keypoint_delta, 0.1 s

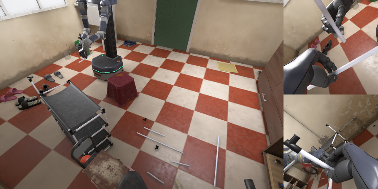R -688 712 1605, 75 2 -67, -67 1 -75, 7, tips 15 34 124, 25 55 125, 6 56 124, -10 43 56, -22 42 51. L -646 778 1494, -1 100 0, 92 1 -39, 7, tips 15 -33 125, 25 -54 126, 7 -55 125, -10 -43 56, -22 -41 51. Base. Camera 1392, 1 67 74, 100 -1 0

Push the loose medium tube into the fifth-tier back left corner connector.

R498501499496500495505500505t504520492i497489495m500493497r500500500l500500500 L498501499495500503507500498t503486496i497509496m499504498r500500500l501501501 B524495511
